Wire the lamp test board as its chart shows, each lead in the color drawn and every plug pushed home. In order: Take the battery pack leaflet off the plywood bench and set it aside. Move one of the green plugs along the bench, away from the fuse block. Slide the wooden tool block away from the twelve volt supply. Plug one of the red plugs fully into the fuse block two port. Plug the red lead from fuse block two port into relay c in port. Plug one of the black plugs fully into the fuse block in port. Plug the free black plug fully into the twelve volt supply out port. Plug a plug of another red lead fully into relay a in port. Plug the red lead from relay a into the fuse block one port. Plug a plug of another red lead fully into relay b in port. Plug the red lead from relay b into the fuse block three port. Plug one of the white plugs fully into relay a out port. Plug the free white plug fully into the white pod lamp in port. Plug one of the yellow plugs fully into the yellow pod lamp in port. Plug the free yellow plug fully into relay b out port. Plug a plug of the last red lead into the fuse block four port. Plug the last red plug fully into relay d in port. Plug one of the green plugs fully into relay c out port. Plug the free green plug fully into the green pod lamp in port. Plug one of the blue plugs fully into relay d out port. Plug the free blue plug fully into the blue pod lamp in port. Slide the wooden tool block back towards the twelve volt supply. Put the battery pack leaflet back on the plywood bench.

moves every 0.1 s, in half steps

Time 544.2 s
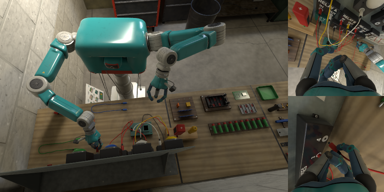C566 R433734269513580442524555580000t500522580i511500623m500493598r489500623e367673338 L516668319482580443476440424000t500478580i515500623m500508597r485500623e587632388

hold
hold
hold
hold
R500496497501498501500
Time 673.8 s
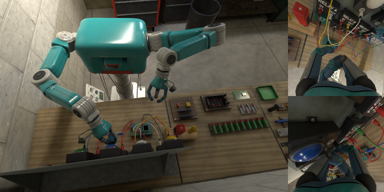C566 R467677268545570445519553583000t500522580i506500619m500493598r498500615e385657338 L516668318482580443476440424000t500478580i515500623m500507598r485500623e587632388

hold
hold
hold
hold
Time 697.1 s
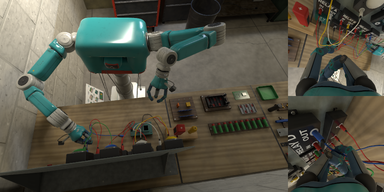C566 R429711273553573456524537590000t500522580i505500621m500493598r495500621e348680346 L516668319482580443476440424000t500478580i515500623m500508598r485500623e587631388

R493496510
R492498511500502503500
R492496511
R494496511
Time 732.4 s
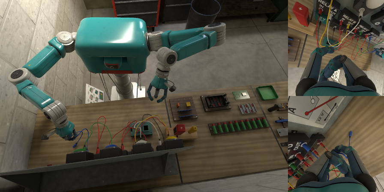C566 R406703277501591458497542591000t500522580i505500621m500492598r495500622e350665345 L516668319482580443476440424000t500478580i515500623m500507598r485500623e587632387

R500502503
hold
R501496501499500499500
hold
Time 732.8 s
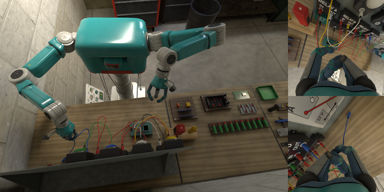C566 R407704277502591458497542591000t500522580i505500621m500493598r495500622e350665345 L516668319482580443476440424000t500478580i515500623m500507598r485500623e587632387

hold
R499496501
hold
hold
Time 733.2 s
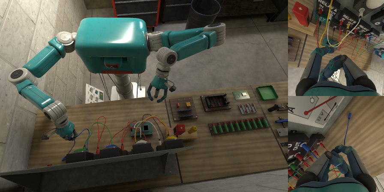C566 R406704277502591458497542591000t500522580i505500621m500492597r495500622e350665345 L516668319482580443476440424000t500478580i515500623m500508597r485500623e587632387

hold
hold
hold
hold
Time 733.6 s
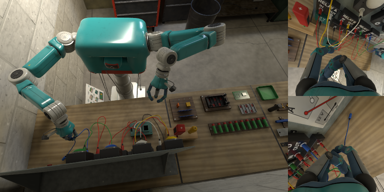C566 R406704277502591458497542591000t500522580i505500621m500493598r495500622e350665345 L516668319482580443476440424000t500478580i515500623m500507598r485500623e587632387

hold
hold
hold
hold
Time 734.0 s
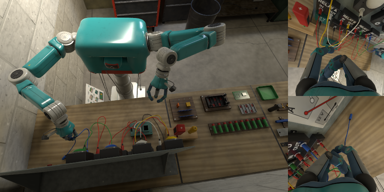C566 R406704277502591458497542591000t500522580i505500621m500492598r495500622e350665345 L516668319482580443476440424000t500478580i515500623m500508598r485500623e587632387

hold
hold
hold
hold
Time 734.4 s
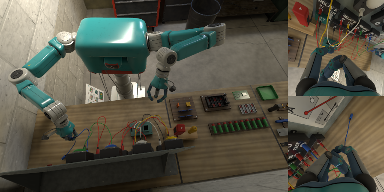C566 R406704277502591458497542591000t500522580i505500621m500492598r495500622e350665345 L516668319482580443476440424000t500478580i515500623m500507598r485500623e587632387

hold
hold
hold
hold
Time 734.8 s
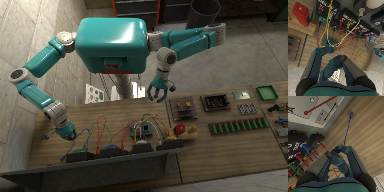C566 R406704277502591458497542591000t500522580i505500621m500493598r495500622e350665345 L516668319482580443476440424000t500478580i515500623m500507598r485500623e587632387

hold
hold
hold
hold
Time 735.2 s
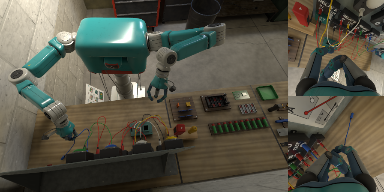C566 R406704277502591458497542591000t500522580i505500621m500492597r495500622e350665345 L516668319482580443476440424000t500478580i515500623m500508597r485500623e587632387

hold
hold
hold
hold
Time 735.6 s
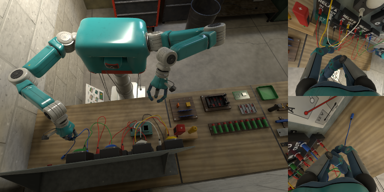C566 R406704277502591458497542591000t500522580i505500621m500493598r495500622e350665345 L516668319482580443476440424000t500478580i515500623m500507598r485500623e587632387

hold
hold
hold
hold
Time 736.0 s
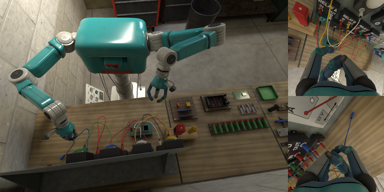C566 R406704277502591458497542591000t500522580i505500621m500492598r495500622e350665345 L516668319482580443476440424000t500478580i515500623m500508598r485500623e587632387

R492504520501502501500
R483510537501504501500
R478514546503504500500
R477514547503504500500
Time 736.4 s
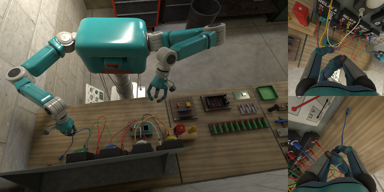C566 R403706285500591459499541591000t500522580i505500621m500492598r495500622e345666348 L516668319482580443476440424000t500478580i515500623m500507598r485500623e587632387

R478516548503504500500
R479520547506504500500
R481524545506504500500
R486528543506504500500
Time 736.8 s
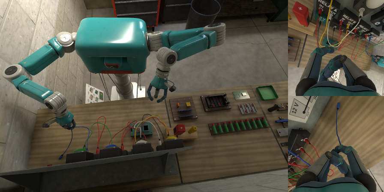C566 R399711293499592461501539592000t500522580i505500621m500493598r495500622e338668352 L516668319482580443476440424000t500478580i515500623m500507598r485500623e587632387

R491532538506504500500
R492532534508504500500
R495528528508504500500
R495522523
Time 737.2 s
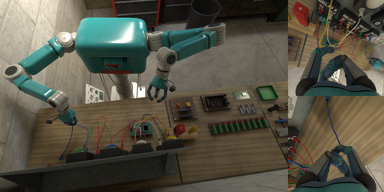C566 R397718301498594467504533594000t500522580i505500621m500492597r495500622e335671354 L516668319482580443476440424000t500478580i515500623m500508597r485500623e587632387

R496512513503502500500
hold
hold
hold
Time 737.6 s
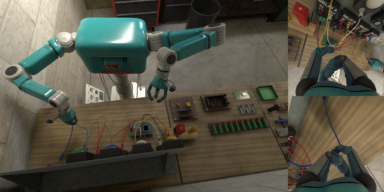C566 R397720302498595468505532594000t500522580i505500621m500493598r495500622e335671355 L516668319482580443476440424000t500478580i515500623m500507598r485500623e587632387

Ri509500502m500491494r490500502
Ri509500500m500491489r491500500
Ri509500500r491500500
Ri510500500r490500500
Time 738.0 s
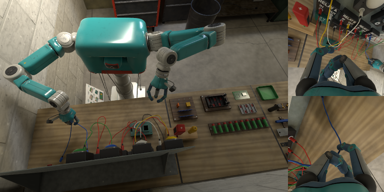C566 R397720302498595468505532594000t500522580i512500622m500493599r487500622e335671355 L516668319482580443476440424000t500478580i515500623m500508598r485500623e587632387

Ri512500501r488500501
Ri513500501r487500501
Ri512500501r489500501
hold
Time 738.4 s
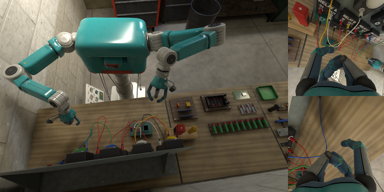C566 R397720302498595468505532594000t500522580i527500623m500492598r473500623e335671355 L516668319482580443476440424000t500478580i515500623m500507598r485500623e587632387

hold
hold
hold
hold
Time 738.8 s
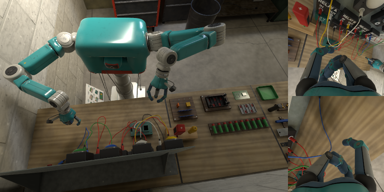C566 R397720302498595468505532594000t500522580i530500623m500493598r471500623e335671355 L516668319482580443476440424000t500478580i515500623m500507598r485500623e587632387

hold
hold
hold
Rm500491489
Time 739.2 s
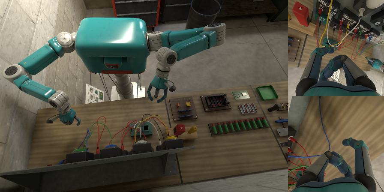C566 R397720302498595468505532594000t500522580i530500623m500492597r471500623e335671355 L516668319482580443476440424000t500478580i515500623m500508597r485500623e587632387

hold
hold
Ri489500500m500491493r511500500
Ri490500501m500491489r510500501
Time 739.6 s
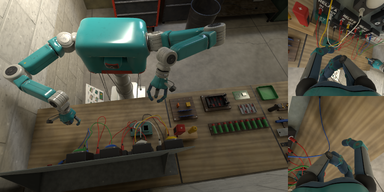C566 R397720302498595468505532594000t500522580i526500623m500493599r475500623e335671355 L516668319482580443476440424000t500478580i515500623m500507598r485500623e587632387

Ri490500501r511500500
Ri491500500r508500500
hold
hold
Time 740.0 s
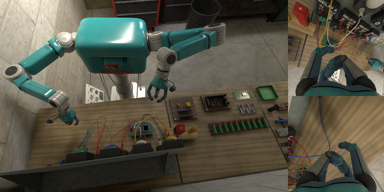C566 R397720302498595468505532594000t500522580i517500624m500492598r483500624e335671355 L516668319482580443476440424000t500478580i515500623m500508598r485500623e587632387

hold
hold
hold
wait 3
R494500486496506501500
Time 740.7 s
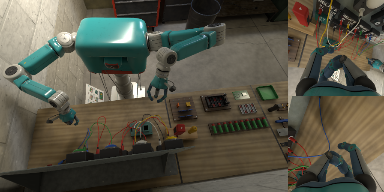C566 R397720302498595468505532594000t500522580i515500624m500493598r485500624e335671355 L516668319482580443476440424000t500478580i515500623m500507598r485500623e587632387

R487504470493516501500
R480510452490524502500
R475512439486530503500
R477514432484532504500
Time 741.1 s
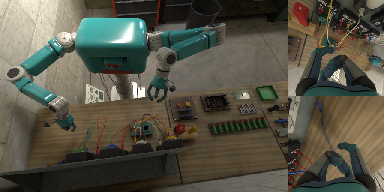C566 R392722292491592462519539590000t500522580i515500624m500492598r485500624e337673353 L516668319482580443476440424000t500478580i515500623m500508598r485500623e587632387

R479514432484532504500
R484514434484534504500
R489514434485534507500
R492516434486532509500
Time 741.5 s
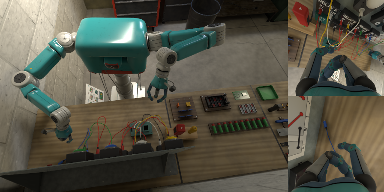C566 R388726277477587456539549578000t500522580i515500624m500493598r485500624e345677347 L516668319482580443476440424000t500478580i515500623m500507598r485500623e587632387

R494518432486532509500
R494524432485532507500
R491534435487530507500
R485548452492520506500
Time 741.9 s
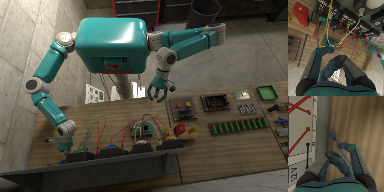C566 R387731264463582456551558564000t500522580i515500624m500493598r485500624e360681341 L516668319482580443476440424000t500478580i515500623m500507598r485500623e587632387

R483556469494508503500
R484548482497502500500
R490528490
R497514497
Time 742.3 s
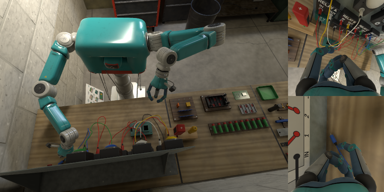C566 R383742257459580456554560559000t500522580i515500624m500492597r485500624e366687340 L516668319482580443476440424000t500478580i515500623m500508598r485500623e587632387

R497506500
hold
hold
hold
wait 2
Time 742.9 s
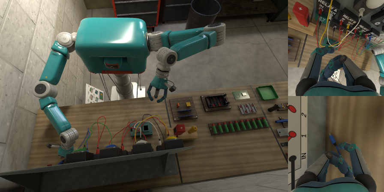C566 R383743257459580456554560559000t500522580i515500624m500493598r485500624e366687340 L516668319482580443476440424000t500478580i515500623m500508598r485500623e587632387

R499498499
R497500497
R496502496
R494504494500502500500
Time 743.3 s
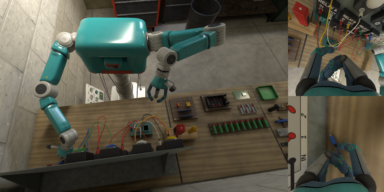C566 R382743256459580456554560559000t500522580i515500624m500492597r485500624e366687340 L516668319482580443476440424000t500478580i515500623m500508598r485500623e587632387

R493504493
R496502493
R494502494
R494502494500502500500
